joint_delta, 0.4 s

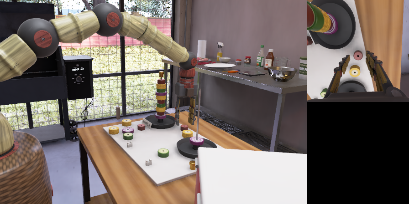R joints -5 55 10 54 0 62 107, 819 65 61, -1 0 -100, 97 -22 -1, 56. Torso joints 304. Camera 117 -834 487, 49 82 -29, 86 -51 1

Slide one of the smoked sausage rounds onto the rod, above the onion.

R501500501501502495498500
